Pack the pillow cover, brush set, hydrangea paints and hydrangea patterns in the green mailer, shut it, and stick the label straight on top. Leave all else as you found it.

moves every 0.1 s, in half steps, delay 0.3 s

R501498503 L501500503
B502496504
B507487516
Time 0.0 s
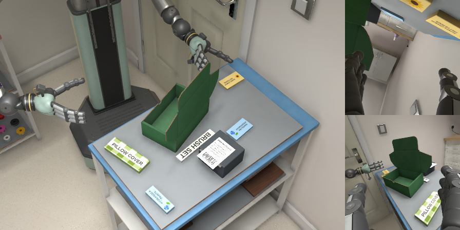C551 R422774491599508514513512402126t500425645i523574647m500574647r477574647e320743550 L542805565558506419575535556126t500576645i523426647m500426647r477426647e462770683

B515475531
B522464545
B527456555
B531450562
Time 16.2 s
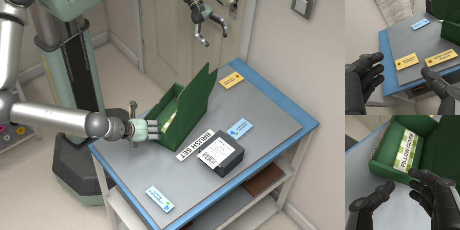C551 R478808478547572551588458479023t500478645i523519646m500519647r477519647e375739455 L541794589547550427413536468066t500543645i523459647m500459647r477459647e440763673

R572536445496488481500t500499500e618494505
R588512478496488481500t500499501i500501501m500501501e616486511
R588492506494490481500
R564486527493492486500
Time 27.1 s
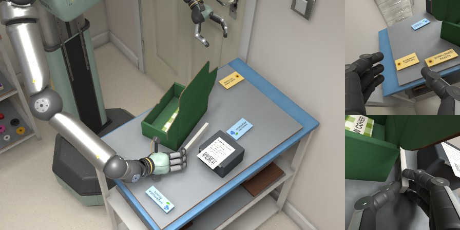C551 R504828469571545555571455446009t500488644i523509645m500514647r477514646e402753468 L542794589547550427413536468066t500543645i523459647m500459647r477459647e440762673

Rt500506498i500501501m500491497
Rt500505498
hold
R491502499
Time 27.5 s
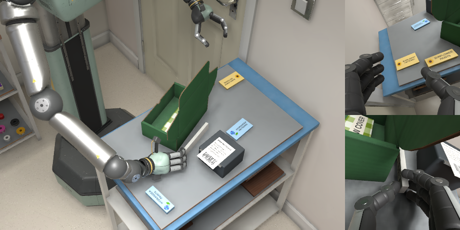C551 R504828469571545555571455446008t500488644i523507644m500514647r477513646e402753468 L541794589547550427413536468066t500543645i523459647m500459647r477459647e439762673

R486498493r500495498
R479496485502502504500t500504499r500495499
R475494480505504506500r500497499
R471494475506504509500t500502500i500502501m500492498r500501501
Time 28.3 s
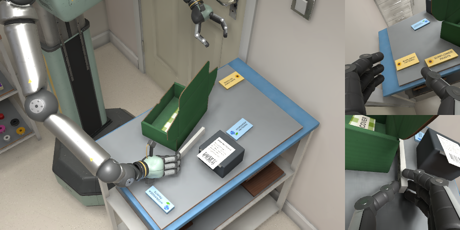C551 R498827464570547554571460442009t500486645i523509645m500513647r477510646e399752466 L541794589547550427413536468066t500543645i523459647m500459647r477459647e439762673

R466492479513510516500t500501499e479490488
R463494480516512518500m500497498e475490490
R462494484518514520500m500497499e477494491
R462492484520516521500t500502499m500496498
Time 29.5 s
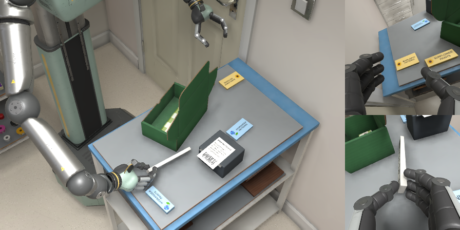C551 R475824451566551555555516418010t500485645i523511646m500513647r477512646e387748461 L541794589547550427413536468066t500543645i523459647m500459647r477459647e439762673

R497498501503502502500t500499500m500501500
Ri500501500r500501500
Rt500499500i500502500m500501500r500502500
Rt500498500m500501500
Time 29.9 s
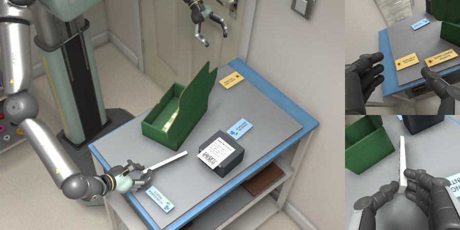C551 R472824450565551556549527417011t500485645i523511646m500513647r477512646e387747460 L541794589547550428413536468066t500543645i523459647m500459647r477459647e439762673

Rt500496500i500504500m500504500r500504500
Ri500504501r500504501
Ri500504501r500504501
hold
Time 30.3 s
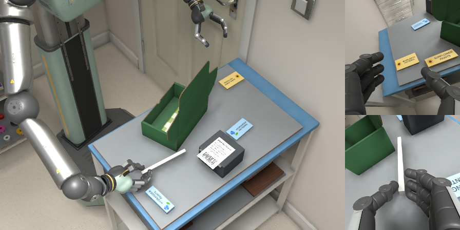C551 R472824450565551556549527417013t500484645i523513646m500514647r477513646e387747460 L541794589547550427413536468066t500543645i523459647m500459647r477459647e439762673

Rt500499500i500502500r500502500
R499496502t500497500i500504500m500503500r500504500
R497494501498500499500t500499500i500502500m500501500r500502500
R493494500495500497500t500496500i500505500m500504500r500504500
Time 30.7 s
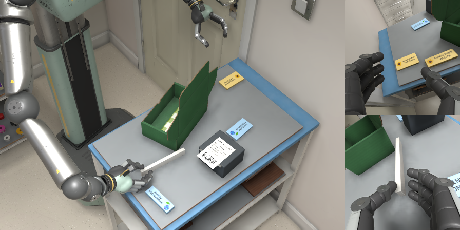C551 R472824450565551556549527417019t500481645i523517647m500518647r477517647e387747460 L541794589547550428413536468066t500543645i523459647m500459647r477459647e439762673

R488496497493500495500t500493500i500507500m500507500r500507500
R484494492490500493500t500493500i500507500r500507500
R484492492487500491500
R483492493488500492500t500497500
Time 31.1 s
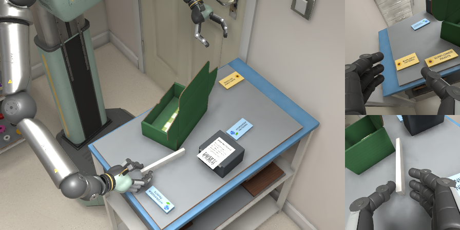C551 R471823450566551555550525417024t500478645i523520647m500520647r477520647e385748461 L541794589547550427413536468066t500543645i523459647m500459647r477459647e439762673

R486494495490500493500
hold
hold
hold
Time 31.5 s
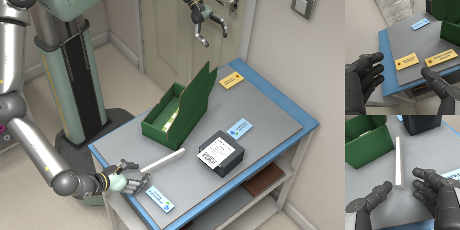C551 R468822448569552551551515415036t500472645i523526647m500526647r477526647e377749461 L541794589547550427413536468066t500543645i523459647m500459647r477459647e439762673

hold
R507498507492496497500
R514498515483490496500e494496498
R520500521476486496500
R526500522472484495500
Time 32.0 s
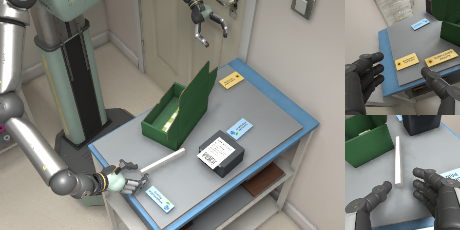C551 R468822447569552550551513415036t500472645i523526647m500526647r477526647e375749462 L541794589547550428413536468066t500543645i523459647m500459647r477459647e440762673

R526500525470482494500
R529500525468480493500
R528500526468480493500
R529498525468482493500
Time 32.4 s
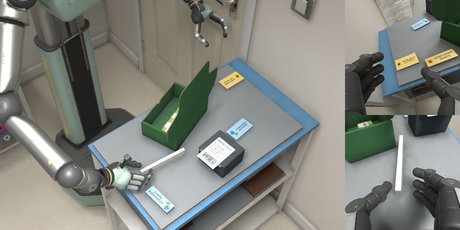C551 R472822451566558547559498420036t500472645i523526647m500526647r477526647e374749462 L541794589547550428413537468066t500543645i523459647m500459647r477459647e440762673

R526500525469482496500
R527500524472482495500
R530500520478486497500
R527502514484492502500
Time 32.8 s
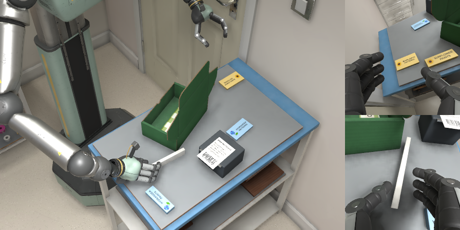C551 R478823456562566542570477432036t500472645i523526647m500526647r477526647e374749462 L541794589547550428413536468066t500543645i523459647m500459647r477459647e440762673

R525498505491496503500
R520496499
R513492495
R512490493
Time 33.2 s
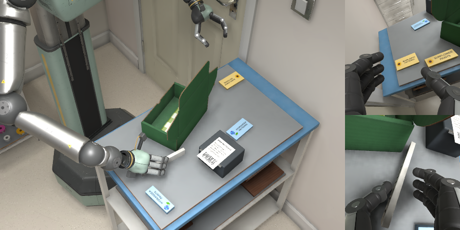C551 R485824459559572537576466445036t500472645i523526647m500526647r477526647e378749462 L541794589547550428413536468066t500543645i523459647m500459647r477459647e439762673

R508492491
R508492491
R507492493
R505494496
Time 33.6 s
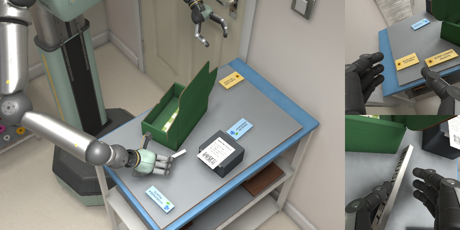C551 R488823458558573536577466446036t500472645i523526647m500526647r477526647e382749461 L541794589547550427413536468066t500543645i523459647m500459647r477459647e439762673

hold
hold
R500498507498500503500
R502498511497500505500
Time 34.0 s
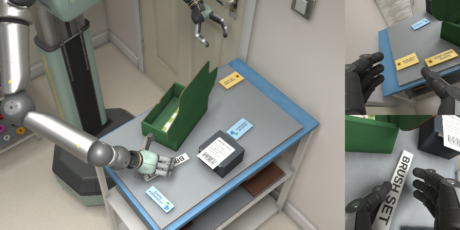C551 R490822457558573536577466446036t500472645i523526647m500526647r477526647e384748461 L541794589547550428413536468066t500543645i523459647m500459647r477459647e439762673

R504498515497500505500
R503500517497500505500
R502500516497500505500
R501500513497500505500
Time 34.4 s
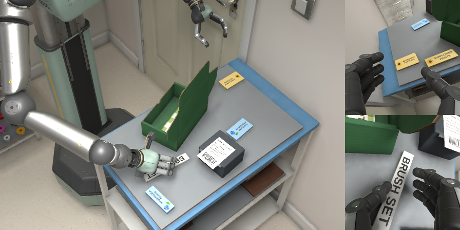C551 R491821457557574536577467446036t500472645i523526647m500526647r477526647e385748461 L541794589547550427413536468066t500543645i523459647m500459647r477459647e439762673

hold
hold
hold
R497508501
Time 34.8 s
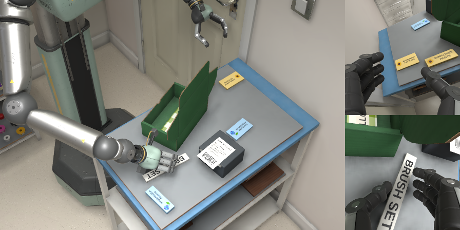C551 R491822460554577534579469447036t500472645i523526647m500526647r477526647e385748461 L541794589547550427413536468066t500543645i523459647m500459647r477459647e439762673

R497516501498500499500
R499520502
R500520500t500502500i500498500m500498500r500498500
R500518500t500503499m500497499
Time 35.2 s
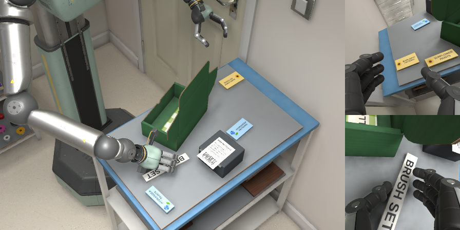C551 R491823461553578533579469447036t500472645i523526647m500526647r477526647e386748461 L541794589547550427413536468066t500543645i523459647m500459647r477459647e439762673

R499514502t500507498i500497499m500495499r500496499
Rt500501500i500499500m500499500r500499500
hold
hold
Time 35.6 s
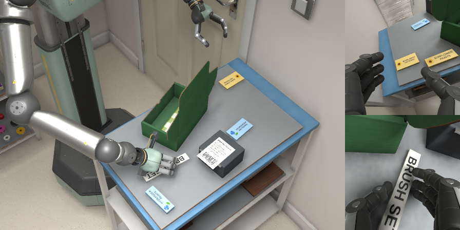C551 R492827460554577533579468447033t500474645i523525647m500524647r477525647e387750462 L541794589547550427413536468066t500543645i523459647m500459647r477459647e439762673

R497504501t500501501i500497500m500496500r500497500
Rt500505501i500494500m500493500r500493500
Rt500508501i500491500m500489500r500490500
Rt500509501i500490500m500494500r500495500
Rt500499500i500495500m500494500r500499500
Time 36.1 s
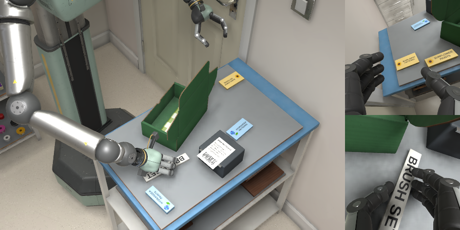C551 R492827460554577533579468447029t500476644i523524647m500523647r477524647e387750462 L541794589547550427413536468066t500543645i523459647m500459647r477459647e440762673

Rt500501500m500498499r500498499
Rt500505498i500500499m500496499r500494498
R497504501t500511496i500497498m500495498r500492497
Rt500514495i500496498m500493498r500491497
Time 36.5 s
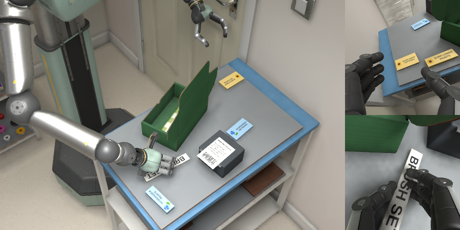C551 R491828460554577533579468447016t500482645i523515647m500515647r477520647e387750462 L541794589547550427413536468066t500543645i523459647m500459647r477459647e440762673

hold
hold
R497504501r500491497
R497506501
hold
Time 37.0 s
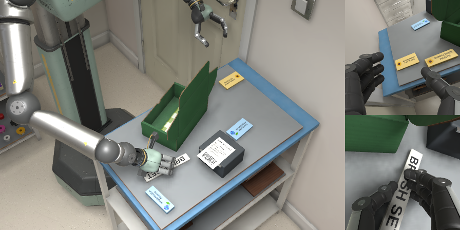C551 R492828460554577533578468447014t500483645i523511645m500514647r477519647e387750463 L541794589547550427413536468066t500543645i523459647m500459647r477459647e440762673

hold
R497490501
R494472498
R480452486499496502500i500499500r500489497
R460442477499492502500t500507498i500501501m500499500r500489497
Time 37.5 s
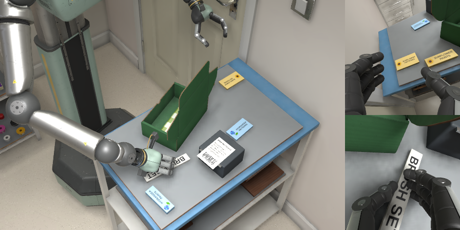C551 R492828460554577533578467447014t500483645i523511645m500514647r477519647e387750463 L541794589547550427413536468066t500543645i523459647m500459647r477459647e440762673

R433444478501488503500r500488497
R416454491502484501500t500508497i500500501r500487496
R423450518503482499500t500510496i500499500r500487496
R442442545503480499500t500511495i500498499m500499499e450470488
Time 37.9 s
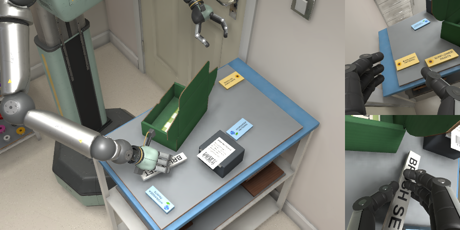C551 R489821458553578533580468449008t500485644i523511645m500510646r477520647e383746459 L542794589547550428413536468066t500543645i523459647m500459647r477459647e440762673

R482444570503482499500t500512495i500497498m500498499r500485495e482482490
R517450582503482499500i500498499
R542466587501482498500
R554480588501484498500
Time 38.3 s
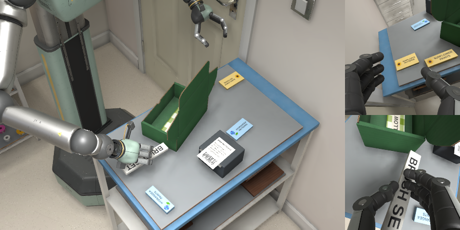C551 R472809461547578541586469459008t500485644i523511645m500510646r477520648e370740456 L541794589547550427413537468066t500543645i523459647m500459647r477459647e439762673

R555494590500486500500
R551502593498486499500t500509496i500501500m500499500r500486495
R549504591498486499500t500507498i500502501m500500501r500487496
R551506593500486500500
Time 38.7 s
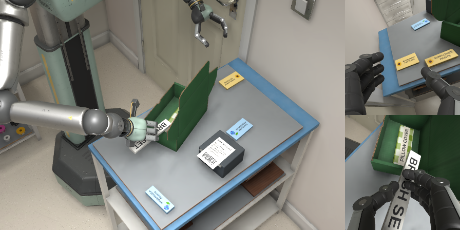C551 R479801479543577547590469470008t500485644i523509644m500510646r477520648e377742456 L541794589547550428413536468066t500543645i523459647m500459647r477459647e440763673

R552504587500488500500
R549502577498488499500t500508497
R538500558498490499500
R525500539498494499500
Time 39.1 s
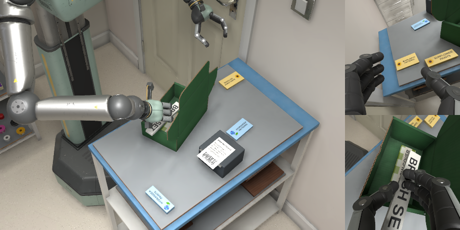C551 R491802499537577551593469480008t500484645i523510645m500510646r477520648e392747460 L541794589547550428413536468066t500543645i523459647m500459647r477459647e440763673

R509500518
R499498504500500500500
hold
hold
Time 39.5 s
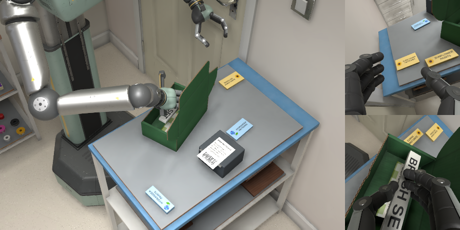C551 R500803511534578553594468487008t500484645i523510645m500510646r477520647e404749465 L542794589547550427413536468066t500543645i523459647m500459647r477459647e440763673

R497512501
R496526499
R494542501
R496550499
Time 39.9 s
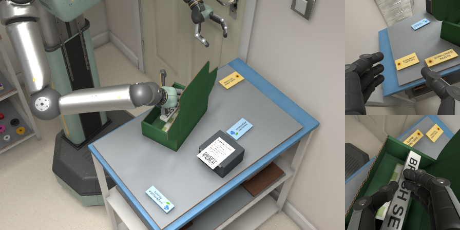C551 R500803512534578553594468487008t500484645i523510645m500510646r477520647e404749465 L541794589547550427413536468066t500543645i523459647m500459647r477459647e439763673

R496556499
R496556499
R497544501
R497530501m500502501
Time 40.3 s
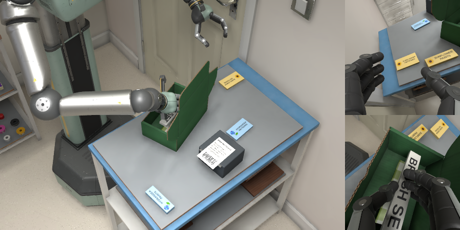C551 R500811512534578553594468487008t500484645i523510645m500510646r477520647e403752467 L541794589547550427413536468066t500543645i523459647m500459647r477459647e439763673

R497520501
R497512501t500506498r500490497
R499506502t500502499m500501500r500497499
Rt500499500m500501500r500501500
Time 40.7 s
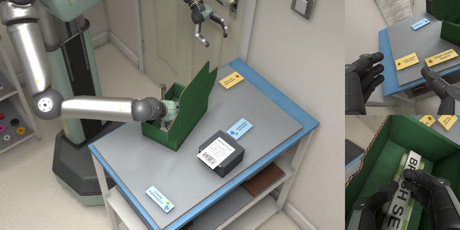C551 R499821512534578553594468487009t500484645i523510645m500510646r477520648e403754470 L542794589547550427413536468066t500543645i523459647m500459647r477459647e440763673

Ri500501500
Rt500499500i500502500m500501501r500501500
Rm500502501r500501500
Rt500497500i500504500m500505501r500503500
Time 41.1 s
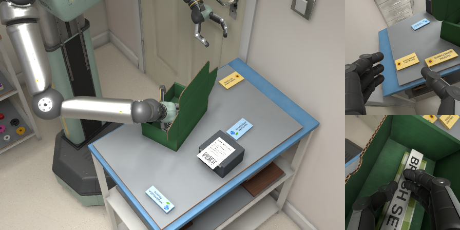C551 R499823512534578553594468487010t500482645i523511645m500510646r477521648e403755470 L541794589547550427413536468066t500543645i523459647m500459647r477459647e440763673

Rt500493500i500508501m500512501r500507499
Rt500489500i500511501m500518501r500509499
Rt500493500i500510501m500519501r500505499
Rm500515501r500500499
Rm500502500r500497500
Rm500496500r500496500
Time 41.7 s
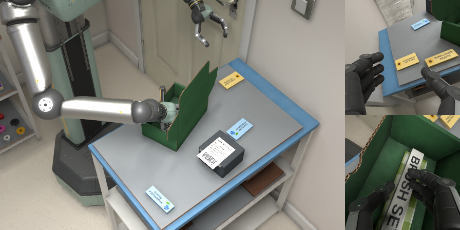C551 R499824512534578553594468487029t500475645i523520646m500522646r477528647e403755470 L542794589547550427413536468066t500543645i523459647m500459647r477459647e440763673

hold
R498498499
hold
hold
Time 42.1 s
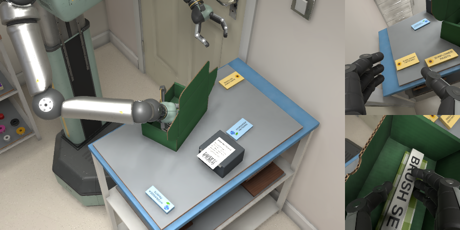C551 R499823512534578553594468487038t500473645i523524646m500529647r477526647e403755470 L542794589547550427413536468066t500543645i523459647m500459647r477459647e440763673

R497482501
R497462498500502500500t500499500i500502500m500501500r500502500
R487438487499512502500t500495500i500506500m500505500r500505500
R476426471498524503500e455480470
R467430460496532502500i500504500
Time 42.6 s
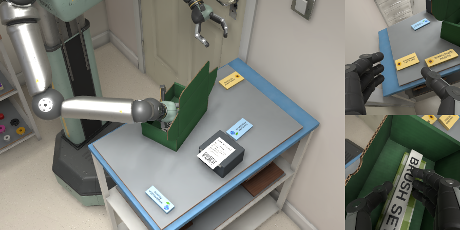C551 R499822512534578553594468487034t500473645i523524646m500525647r477525647e403755470 L542794589547550427413536468066t500543645i523459647m500459647r477459647e440763673

R462442450497536501500
R458458447498536499500
R461468444500536500500
R462482442500538500500
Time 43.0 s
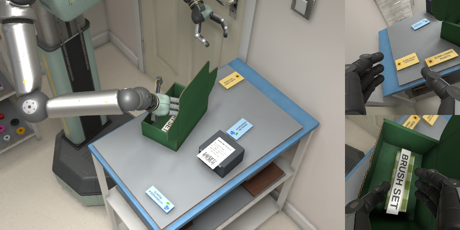C551 R496808506540579545591469473043t500469645i523529646m500530647r477529647e394751464 L542794589547550427413536468066t500543645i523459647m500459647r477459647e439762673

R465494445500538500500
R467504446503536499500
R469508443503536499500
R473514443503538499500
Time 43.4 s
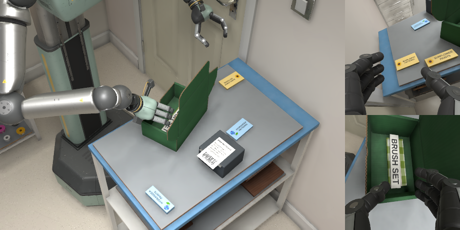C551 R486801492552580530578469446044t500468645i523530646m500530647r477530647e378749461 L541794589547550427413536468066t500543645i523459647m500459647r477459647e440762673

R476514443503538499500
R481514443502538501500
R485514444502538501500
R489514442503538499500
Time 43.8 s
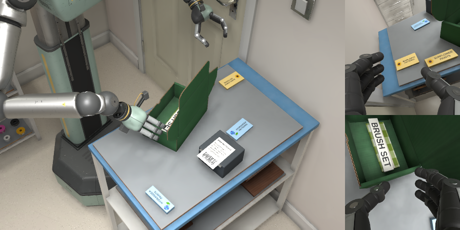C551 R481803481558579518563470428044t500468645i523530646m500530647r477530647e365747462 L541794589547550427413536468066t500543645i523459647m500459647r477459647e440762673

R495514441503538499500
R502516441503538499500
R508516442503538499500e509510504
R513518441500536500500e519512504
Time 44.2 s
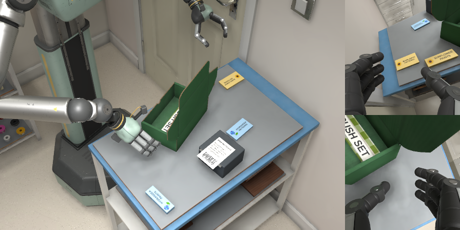C551 R478807467561579501537472412044t500468645i523530646m500530647r477530647e359747463 L541794589547550427413536468066t500543645i523459647m500459647r477459647e440762673

R520518439500538500500
R522518440500538500500
R523516438500538500500
R522516440500538500500
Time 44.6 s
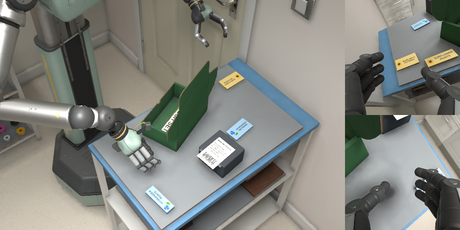C551 R480811453559579485511473404044t500468645i523530646m500530647r477530647e360749464 L541794589547550428413536468066t500543645i523459647m500459647r477459647e440763673

R521516437500538500500
R519518440497538501500
R518522445496536499500
R513528460497528498500e532510507
